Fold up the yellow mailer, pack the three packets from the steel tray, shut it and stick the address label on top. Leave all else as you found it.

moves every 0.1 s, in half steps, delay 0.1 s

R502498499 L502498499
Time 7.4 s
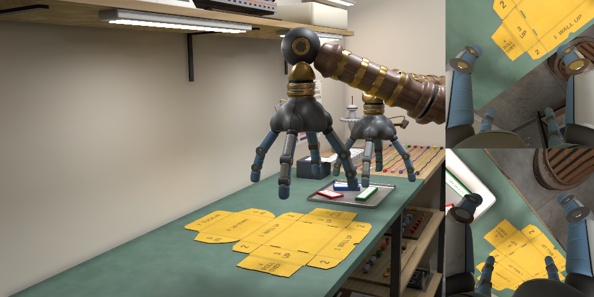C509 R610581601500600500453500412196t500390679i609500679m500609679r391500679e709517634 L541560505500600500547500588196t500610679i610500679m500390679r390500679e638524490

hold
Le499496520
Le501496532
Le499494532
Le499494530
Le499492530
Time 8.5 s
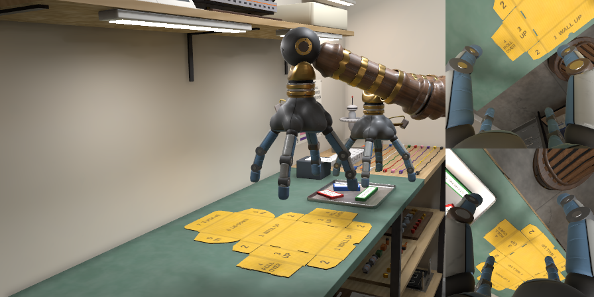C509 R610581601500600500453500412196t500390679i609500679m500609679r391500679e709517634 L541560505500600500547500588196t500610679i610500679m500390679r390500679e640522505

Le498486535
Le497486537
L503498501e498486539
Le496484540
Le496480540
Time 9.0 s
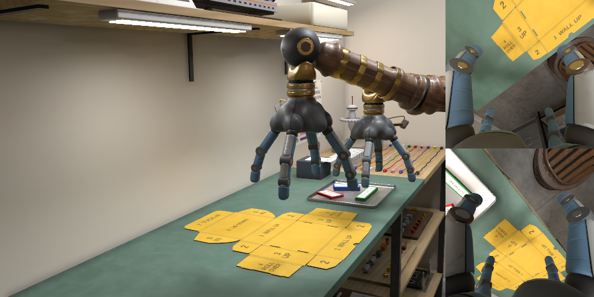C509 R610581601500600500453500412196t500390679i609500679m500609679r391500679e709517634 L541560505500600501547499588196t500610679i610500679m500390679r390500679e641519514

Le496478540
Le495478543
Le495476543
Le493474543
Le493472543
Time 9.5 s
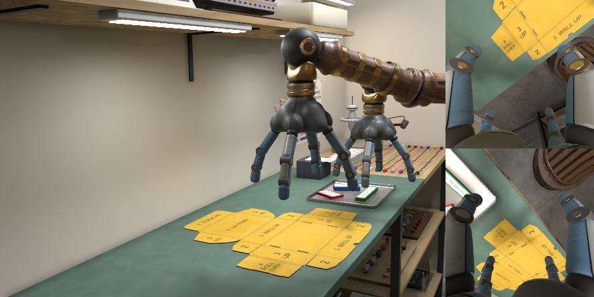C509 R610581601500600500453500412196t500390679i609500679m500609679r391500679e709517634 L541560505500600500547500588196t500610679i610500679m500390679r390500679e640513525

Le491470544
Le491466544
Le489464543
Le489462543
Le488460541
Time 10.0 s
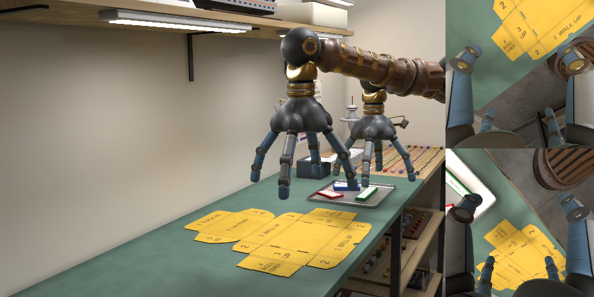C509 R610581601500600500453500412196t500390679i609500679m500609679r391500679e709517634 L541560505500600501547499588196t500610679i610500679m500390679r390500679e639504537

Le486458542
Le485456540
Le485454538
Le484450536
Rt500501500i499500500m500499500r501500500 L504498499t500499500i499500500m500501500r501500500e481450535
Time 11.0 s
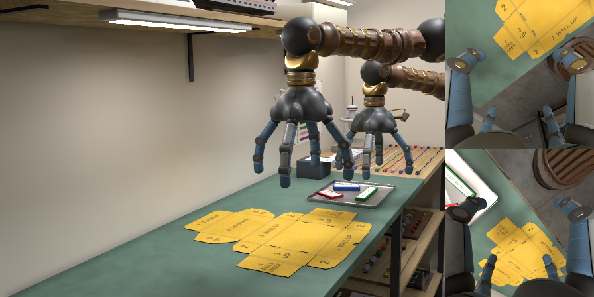C509 R610575601500600500453500412174t500403679i597500679m500597679r403500679e708516636 L541554505500600500547500588175t500597679i597500679m500403679r403500679e634486553

R502500499t500505500i489500500m500489500r511500500 L501500497t500495500i489500500m500511500r511500500
Rt500506500i489500500m500489500r511500500 Lt500494500i489500500m500511500r511500500
Rt500507500i489500500m500489500r511500500 Lt500493500i489500500m500511500r511500500
Rt500508500i489500500m500489500r511500500 Lt500492500i489500500m500511500r511500500
R505498496t500508500i489500500m500489500r511500500 L505498496t500491500i489500500m500511500r511500500
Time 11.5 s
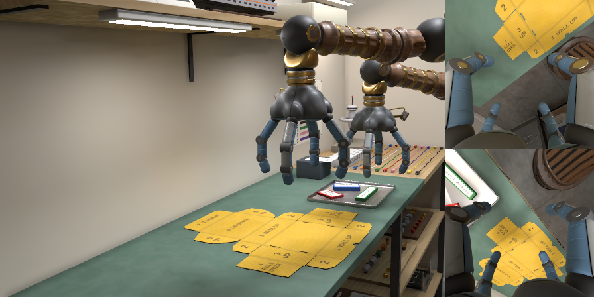C509 R610575601500600500453500412147t500413679i580500679m500580679r420500679e708516636 L541554505500600500547500589148t500587679i580500679m500420679r420500679e634486553

Rt500509500i489500500m500489500r511500500 Lt500491500i488500500m500512500r512500500
Rt500509500i488500500m500488500r512500500 Lt500491500i488500500m500512500r512500500
R502498499t500509500i488500500m500488500r512500500 L502498499t500491500i488500500m500512500r512500500
Rt500509500i488500500m500488500r512500500 Lt500491500i488500500m500512500r512500500
Rt500511500i488500500m500488500r512500500 Lt500489500i488500500m500512500r512500500
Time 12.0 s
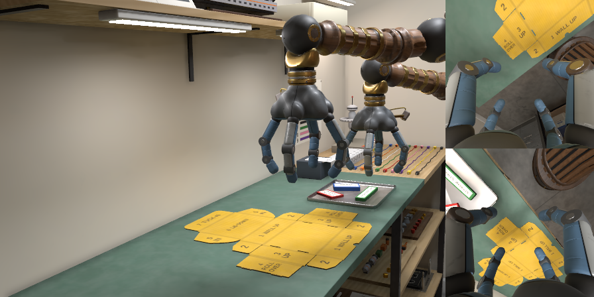C509 R610575601500600500453500412116t500427679i563500679m500563679r437500679e708516636 L541554505500600500547500589116t500573679i562500679m500438679r438500679e634486553

R502498499t500512500i489500500m500489500r511500500 Lt500488500i489500500m500511500r511500500
Rt500512500i494500500m500494500r506500500 Lt500488500i494500500m500506500r506500500
Rt500513500i496500500m500496500r504500500 Lt500487500i496500500m500504500r504500500
Rt500503499i495500499m500495499r505500499 Lt500497499i495500499m500505499r505500499 B501505499
Rt500507497i486500496m500486496r514500496 Lt500493497i487500496m500513496r513500496 B502516497
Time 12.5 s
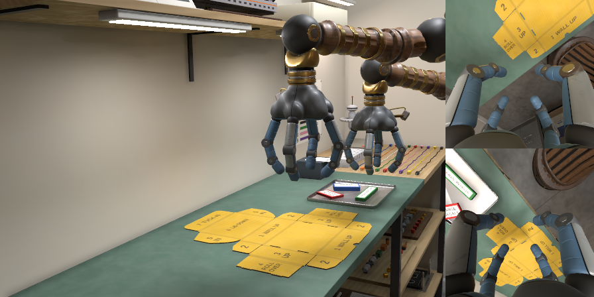C509 R610574601500600500453500412085t500446679i551500679m500550679r450500679e708516635 L541553505500600500547500589085t500554679i550500679m500450679r450500679e633486553

Rt500504500i500500499m500500499r500500499 Lt500496500i501500500m500499500r499500500 B504528494
Rt500507500i496500499m500496499r504500499 Lt500494500i496500499m500504499r504500499 B505539492
Rt500501501i507500502m500507502r493500502 Lt500499501i507500502m500493502r493500502 B506548491
Lr496500501 B507555490
B508557489
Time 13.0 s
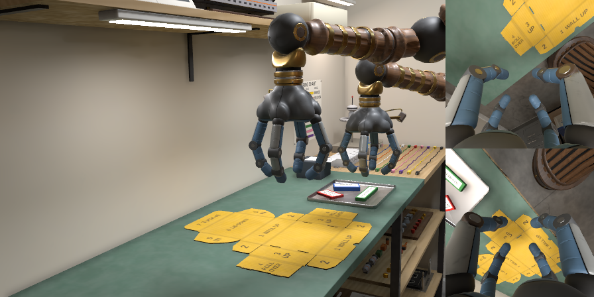C509 R601575588500600500451500413076t500451678i546500678m500546678r454500678e698516617 L529554494500600500549500587076t500549678i547500678m500453678r453500678e621486537

B508555489
B507550490
B506543491
B505533493
B503522496
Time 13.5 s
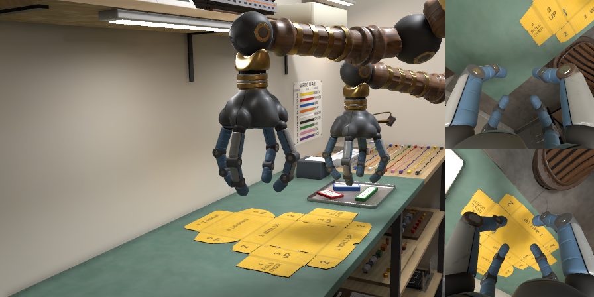C509 R587574570500600500448500415079t500450679i549500679m500549679r451500679e686516597 L511554479500600500552500585080t500549678i550500679m500450679r451500679e607486520

B501510498
hold
hold
hold
hold
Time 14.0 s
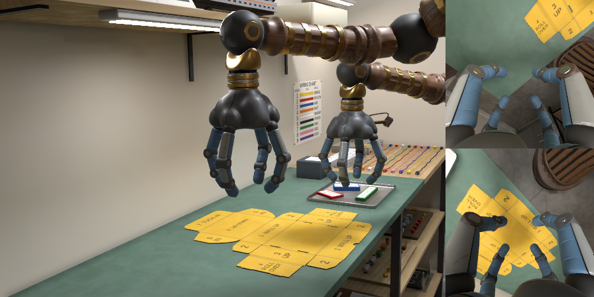C509 R585574568500600500447500415079t500450679i549500679m500549679r451500679e686516596 L509553477500600500553500585080t500549678i550500679m500450679r451500679e605486519

hold
hold
hold
hold
hold
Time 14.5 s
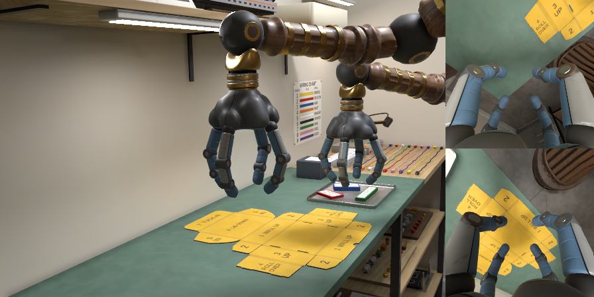C509 R585574568500600500447500415080t500450679i549500679m500549679r451500679e685516595 L509554477500600500553500585080t500549678i550500679m500450679r451500679e605486518

hold
hold
R502498499500502500500
R502498499500506500500
R501496502498510501500e496494506
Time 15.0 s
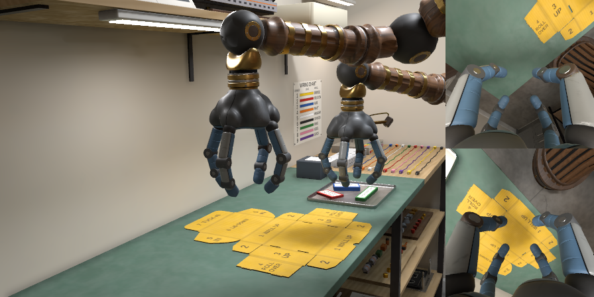C509 R585574568500600500446500416080t500450679i549500679m500549679r451500679e685517595 L509554477500600500553500585080t500549678i550500679m500450679r451500679e605486518

R501494502498512501500
R501494504498514501500e498494511
R501496504497518503500e501492515
R503494507497522503500e503492514
R502492506494524502500e502492512
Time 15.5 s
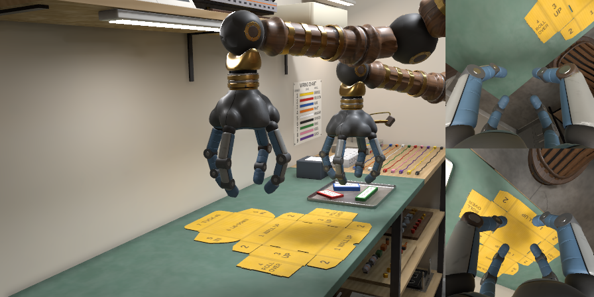C509 R585573569498600498434497425080t500450679i549500679m500549679r451500679e687515598 L509554477500600500553500585080t500549678i550500679m500450679r451500679e605486518

R503490507494528500500e501492513
R502490510494530500500e501492515
R501490508494532502500e504490516
R504490509494536502500e505490518
R504490511492538501500e506490517
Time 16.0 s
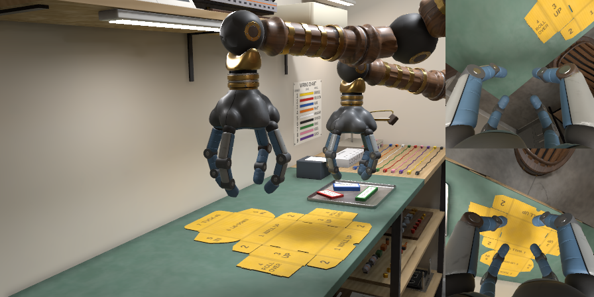C509 R585571572496600493415493447080t500450679i549500679m500549679r451500679e689513602 L509554477500600500553500585080t500549678i550500679m500450679r451500679e605486518

R504488511491540499500e506490517
R504486511491542499500e505488519
R504488511491544499500e508488521
R507486512489544498500e510488520
R507486512489546498500e512486519
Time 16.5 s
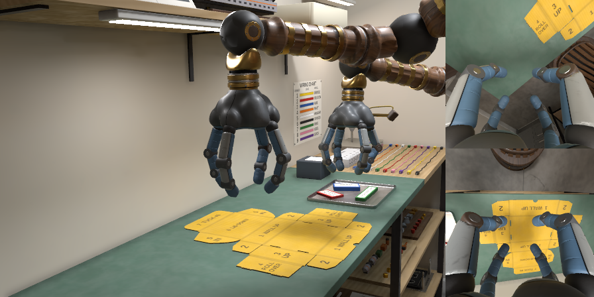C509 R586568575492599487401491486080t500450679i549500679m500549679r451500679e693511606 L509554477500600500553500585080t500549678i550500679m500450679r451500679e605486518

R507486512488548496500e512486521
R509484514488548496500e512486521
R509484514488550496500e514488520
R509486512485550495500e514486520
R509486512485550493500e514486520
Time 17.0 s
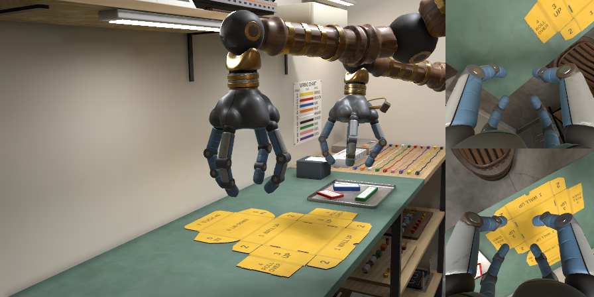C509 R587564579488597480406495534080t500450679i549500679m500549679r451500679e699508612 L509554477500600500553500585080t500549678i550500679m500450679r451500679e605486518

R511484513486550492500e514486520
R513484512486550490500e516486520
R512484510484550491500e517486517
R512484510484550491500e517486517
R512484510484548491500e517486517
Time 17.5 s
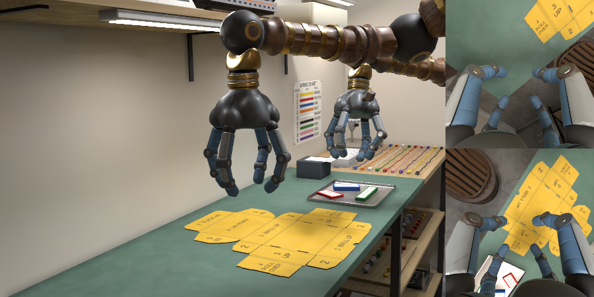C509 R590561582485595474430508571080t500450679i549500679m500549679r451500679e703505616 L509553477500600500553500585080t500549678i550500679m500450679r451500679e605486518

R512484510483546489500e516486515
R512484510485546489500e515486516
R512484508485544489500e516488515
R514486508485542489500e516488513
R514486508485542489500e516488513
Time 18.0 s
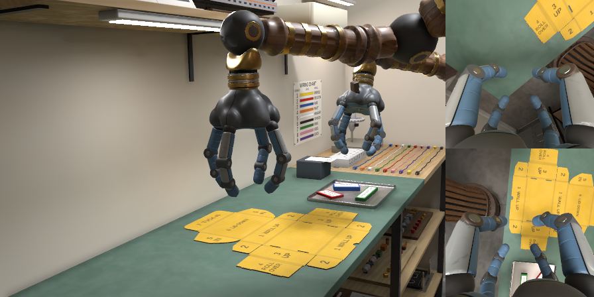C509 R593556586480592467474528592080t500450679i549500679m500549679r451500679e711502620 L509554477500600500553500585080t500549678i550500679m500450679r451500679e605486518

R514486508485540489500e515488511
R513486506485536489500e514490510
R510488505486534490500e512490510
R510488505488532490500e512490510
R510488505488530490500e510490509
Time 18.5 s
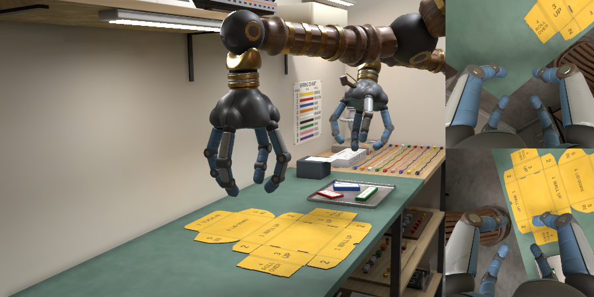C509 R596553588477589462511541590080t500450679i549500679m500549679r451500679e717499623 L509554477500600500553500585080t500549678i550500679m500450679r451500679e605486518

R510490503488528492500e509492507
R510492503490524491500e508492505
R509492501491520493500e504492505
R507492502492518495500e504494505
R506492500493516494500e502496506
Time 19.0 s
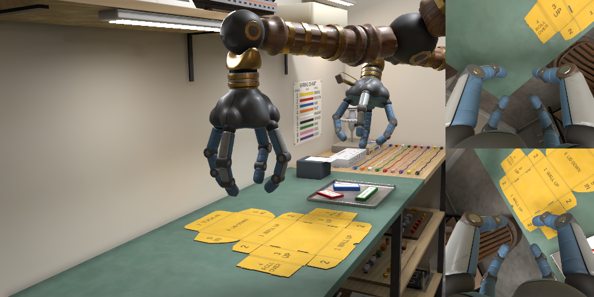C509 R598551590474587459536548580080t500450679i549500679m500549679r451500679e721497624 L509553477500600500553500585080t500549678i550500679m500450679r451500679e605486518

R506494500495514493500e500496504
R504496499496510495500
R503496497497506499500
hold
hold
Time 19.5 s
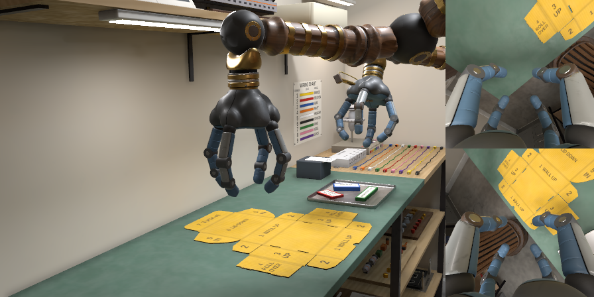C509 R599550590473587458546550574080t500450679i549500679m500549679r451500679e722497624 L509553477500600500553500585080t500549678i550500679m500450679r451500679e605486518

R501498497500500500500
hold
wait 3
R500498496e491492505
hold
R500498496
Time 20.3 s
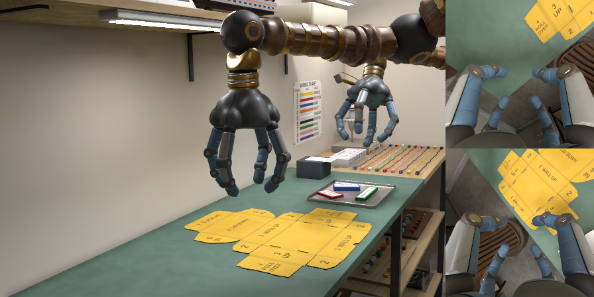C509 R599550590473587458546550574080t500450679i549500679m500549679r451500679e722496625 L509553477500600500553500585080t500549678i550500679m500450679r451500679e605486518

hold
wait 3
L500500500
L497500503502502499500
L494500507504506500500e493508492
L493500509504506500500e496514489
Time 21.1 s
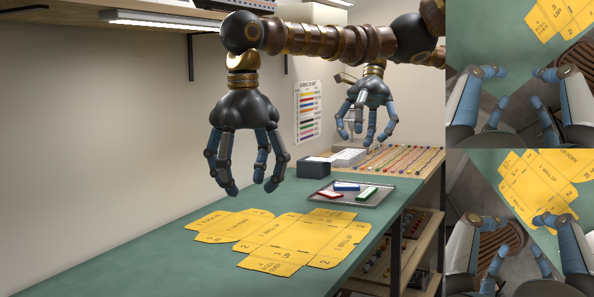C509 R599550590473587458546550574080t500450679i549500679m500549679r451500679e722497625 L509554478500600500553500585080t500549678i550500679m500450679r451500679e605486518

L494500511504506500500e495512487
L493500515504508500500e495510487
L493502520506512500500e492512486
L491504523508512499500e491514482
L492504524508512499500e492516479
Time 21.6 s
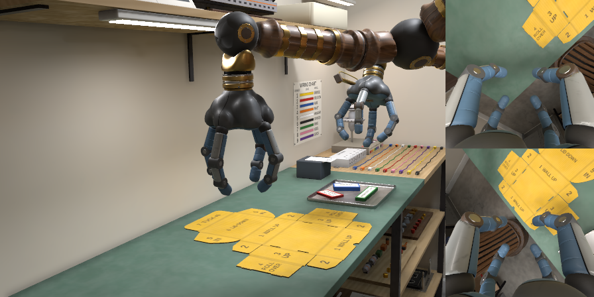C509 R599550590473587458546550574080t500450679i549500679m500549679r451500679e722497625 L506554484501600505561495579080t500549678i550500679m500450679r451500679e604490514

L493504526508514499500e492518479
L496504529508516499500e492518479
L497502531508518499500e491518478
L499502530508518499500e491518476
L498500529508516499500e491518476
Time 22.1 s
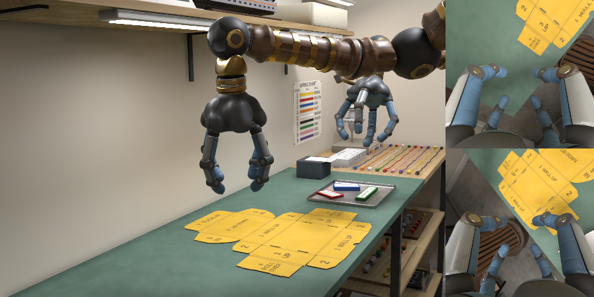C509 R599550590473587458546550574080t500450679i549500679m500549679r451500679e722497625 L505555493504599511572490569080t500549678i550500679m500450679r451500679e603496508

L498498529506516498500e491516476
L498496529504516499500e489516476
L499492524504516500500e491514478
L497486525503514503500e491512478
L494482524501512504500e490510480
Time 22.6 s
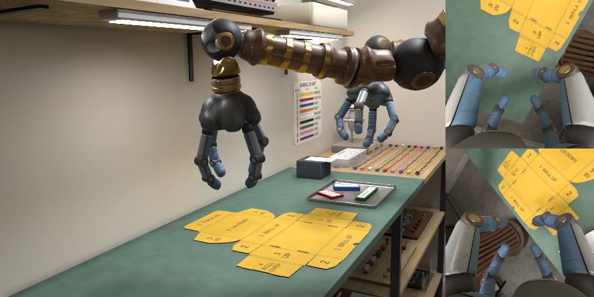C509 R599550590473587458546550574080t500450679i549500679m500549679r451500679e722497625 L504554501506599514582487556080t500549678i550500679m500450679r451500679e602501502

L493480522500512504500e489508483
L491476523498512505500e489508483
L490472523497510508500e490506485
L490470525497508510500e490506485
L492468529497508510500e490504485
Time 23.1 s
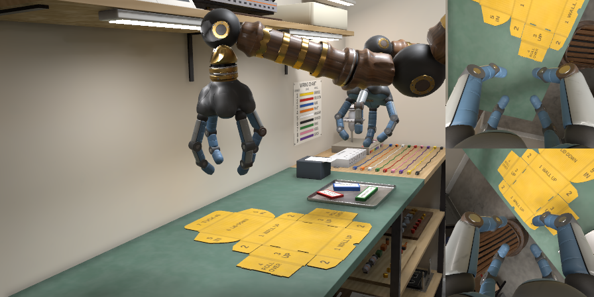C509 R599550590473587458546550574080t500450679i549500679m500549679r451500679e722497625 L501548509502599510588493547080t500549678i550500679m500450679r451500679e601504497

L496470529497510508500e490504485
L499472532497512508500e491504486
L504476533495512508500e492506486
L507480536495512508500e494506485
L512482538494512507500e494506485
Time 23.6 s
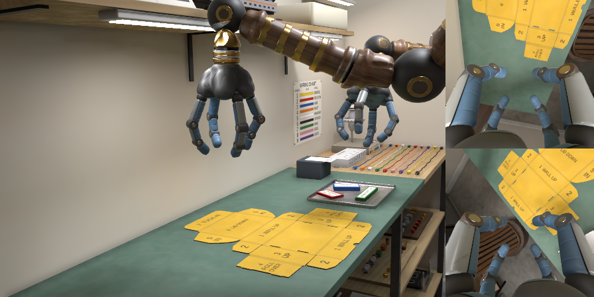C509 R599550590473587458546550574080t500450679i549500679m500549679r451500679e722497625 L500541517496600506592502539080t500549678i550500679m500450679r451500679e600506494

L517486539494512507500e494506485
L521488539494512507500e496508484
L523486538494514507500e495506487
L522484536493514509500e496504489
L521482537492514512500e494502490
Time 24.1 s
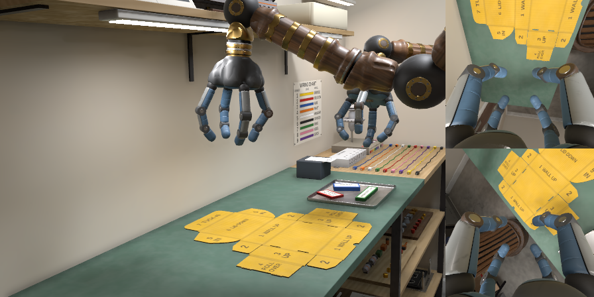C509 R599550590473587458546550574080t500450679i549500679m500549679r451500679e722497625 L505536530488599499596512525080t500549678i550500679m500450679r451500679e600509489

L520476535490512512500e493500492
L517468534489512515500e492498495
L515462535488514520500e492498495
L515458535490514523500e492498495
L515456535490512523500e492496497
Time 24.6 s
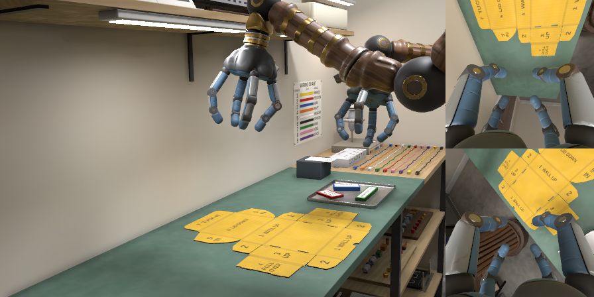C509 R599550590473587458546550574080t500450679i549500679m500549679r451500679e722497625 L510528541472595490595529511080t500549678i550500679m500450679r451500679e599510486

L517454534488512524500e489496498
L520456535490516523500e487496494
L517462534491518523500e486496490
L511468530495522519500e481496484
L505478524496528512500e474496476
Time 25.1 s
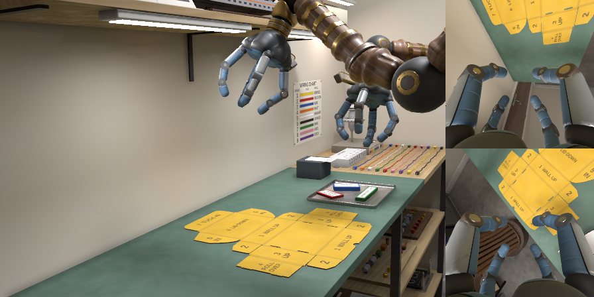C509 R599550590473587458546550574080t500450679i549500679m500549679r451500679e722497625 L514517551449585487586550493080t500549678i550500679m500450679r451500679e596510483

L498486516498532505500e468494467
L491498505499532498500e466494462
L487504499502532495500e467496459
L487508494503532492500e468496456
L488508492503532490500e470494456
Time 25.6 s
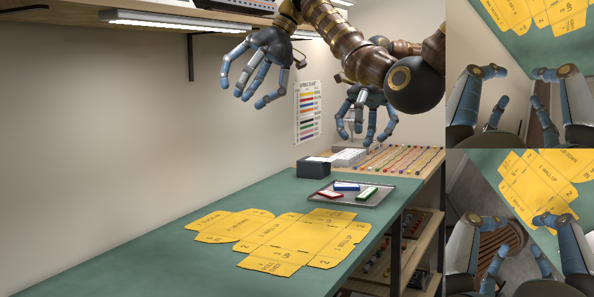C509 R599550590473587458546550574080t500450679i549500679m500549679r451500679e722497625 L512515555446584501579552468080t500549678i550500679m500450679r451500679e588509472

L491508488503532490500e472494455
L495510487503530490500e474496454
L497510486505530490500e476496454
L502510489505532490500e476494454
L507510491505532492500e475492452
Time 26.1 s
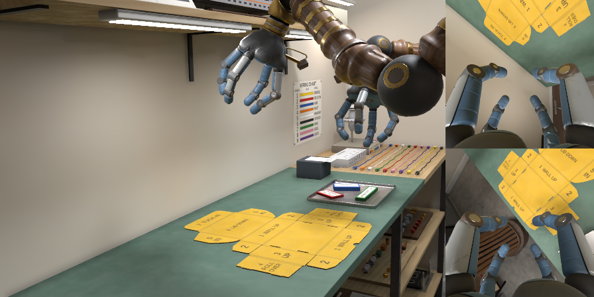C509 R599550590473587458546550573080t500450679i549500679m500549679r451500679e722497625 L510519554456588518570546446080t500549678i550500679m500450679r451500679e581509459

L516510498505532492500e474488454
L530508510505536490500e469480458
L542510525503540490500e463472465
L552512536501538491500e458464475
L559516542497534493500e455456487
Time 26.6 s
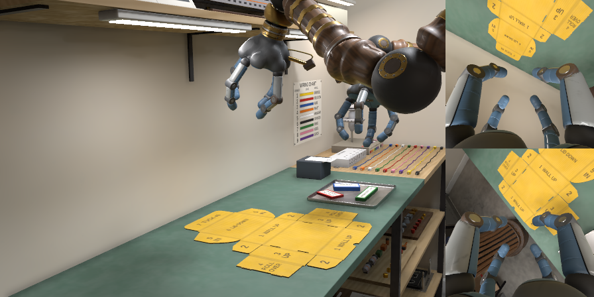C509 R599550590473587458546550574080t500450679i549500679m500549679r451500679e722497625 L519522558472590533552543426080t500549678i550500679m500450679r451500679e573503448

L559518542495530491500e454452498
L557520538493526492500e457452506
L552522529493520492500e461452511
L549524522491518493500e466454511
L544526515492516495500e466454513
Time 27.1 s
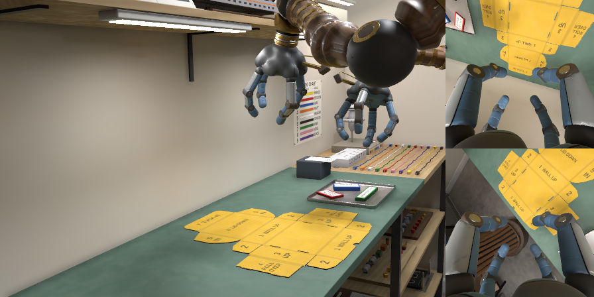C509 R599550590473587458546550574080t500450679i549500679m500549679r451500679e722497625 L534529569485594532535535413080t500549678i550500679m500450679r451500679e563491448

L540528508490514495500e469454514
L533528502489512494500e473456514
L529526497489510494500e475456514
L525526493489508494500e476458511
L521526488490508495500e478460510
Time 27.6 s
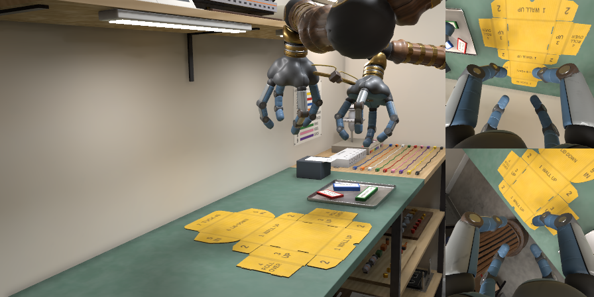C509 R599550590473587458546550574080t500450679i549500679m500549679r451500679e722497625 L543536570492597524526525407080t500549678i550500679m500450679r451500679e556482450

L517526483490506495500e480462510
L512524480490504495500e483464511
L510522481490504495500e485466512
L507520480490502497500e487468511
L505518479490500497500e489472511
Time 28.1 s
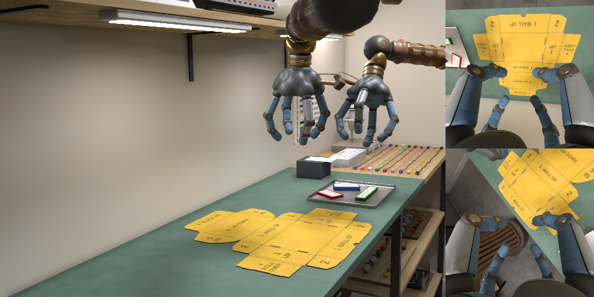C509 R599550590473587458546550574080t500450679i549500679m500549679r451500679e722497625 L548544566497599514521514403080t500549678i550500679m500450679r451500679e551471452

L502516478492500497500e489472511
L500514478493502498500e491476510
L500512478493500498500e491476510
L501512480493500498500e494478511
L497510482493500498500e495482510
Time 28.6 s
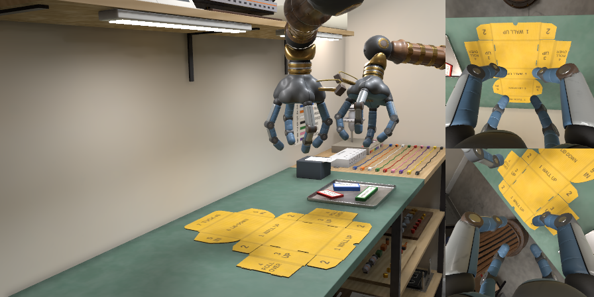C509 R599550590473587458546550574080t500450679i549500679m500549679r451500679e722497625 L548550560499600506522506403080t500549678i550500679m500450679r451500679e548463453

L497508482e495484510
L496506484496498500500e497486508
L497504486496498500500e497488510
L500504489e497490510
L501502491497500499500
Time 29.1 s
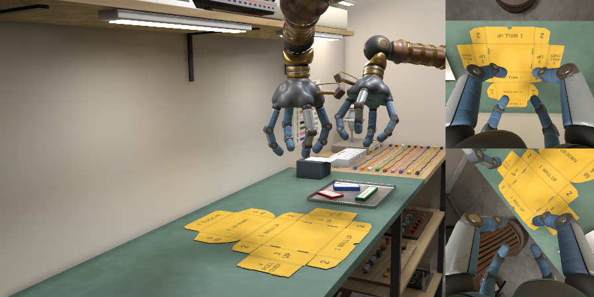C509 R599550590473587458546550574080t500450679i549500679m500549679r451500679e722497625 L547552557500600501522501403080t500549678i550500679m500450679r451500679e546459454

L499500492
hold
hold
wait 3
L500498496
hold
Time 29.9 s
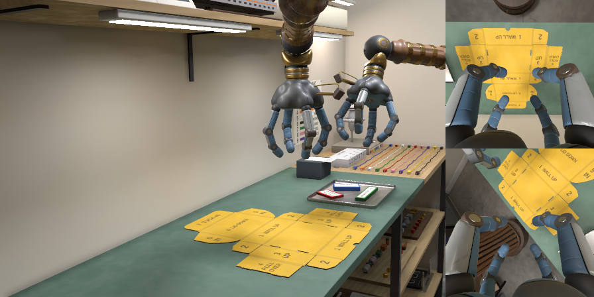C509 R599550590473587458546550574080t500450679i549500679m500549679r451500679e722497625 L547552556500600500522500403080t500549678i550500679m500450679r451500679e546458454

hold
hold
R501500497 L501500497
R501506497e490506502 L501506497e500508506
R501518497e490518502 L501518497e500520506
R501528497e492530501 L500530496e501532504
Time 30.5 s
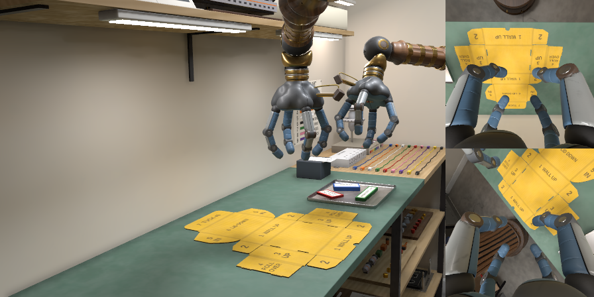C509 R599552590473587458546550574080t500450679i549500679m500549679r451500679e722499625 L547555556500600500522500403080t500549678i550500679m500450679r451500679e546460454

R501538497e492538501 L500538496e502540506
R501548497e493544498 L501548497e502548506
R501550497e493546498 L501550497e503550507
R501542497e492542501 L501542497e502546506
R501540497e492542501 L501540497e502544506
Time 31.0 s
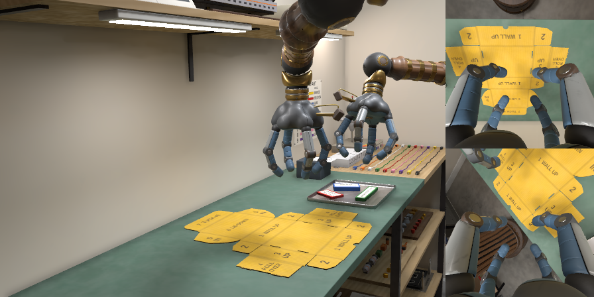C509 R599565590473587458546550573080t500450679i549500679m500549679r451500679e722511624 L547567556500600500522500403080t500549678i550500679m500450679r451500679e546472454

R501540497e492542501 L503540497e502544506
R501540497e492542501 L503540497e502544506
R501540497e492540501 L501540497e501544504
R501540497e492540501 L499540498e502542506
R501538497e492540501 L501538497e502542506
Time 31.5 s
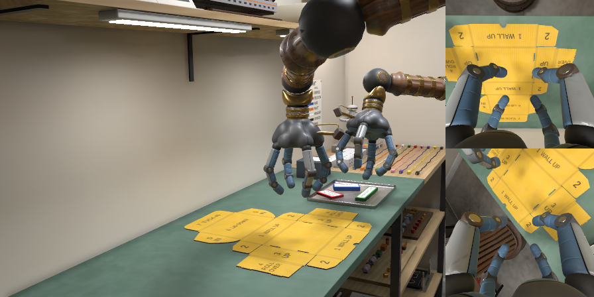C509 R599576590473587458546550574080t500450679i549500679m500549679r451500679e722522624 L547579556500600500522500403080t500549678i550500679m500450679r451500679e546484454

R501536497e492538501 L501536497e501542504
R501536497e493538503 L501536497e501540504
R501538497e493540503 L500538496e501540504
R501538497e492540501 L501540497e501542504
R501536497e494538500 L501536497e502542506
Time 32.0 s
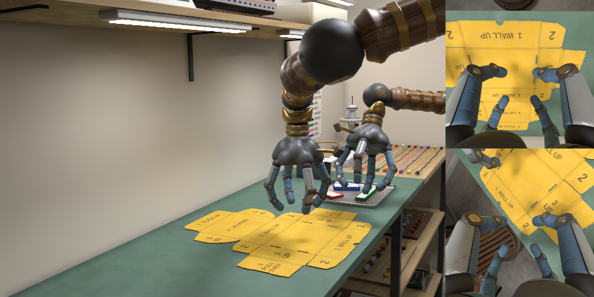C509 R599587590473587458546550574080t500450679i549500679m500549679r451500679e722533624 L547590556500600500522500403080t500549678i550500679m500450679r451500679e546495454

R501534497e493536503 L501532497e500538504
R501526497e491534505 L501526497e497534503
R501512497e493522505 L501514497e500522504
hold
hold
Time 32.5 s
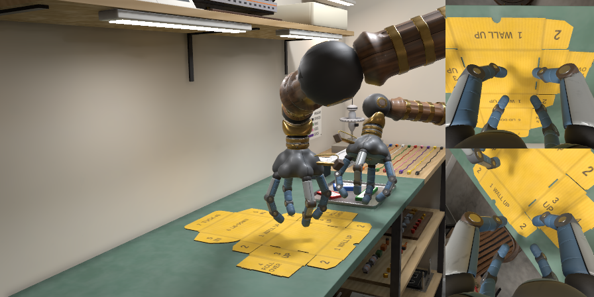C509 R599593590473587458546550574080t500450679i549500679m500549679r451500679e722540625 L547596556500600500522500403080t500549678i550500679m500450679r451500679e546502454

hold
hold
hold
R496522491 L499526496
R492544486499502498500 L496554495
R491552482 L495564493501502502500
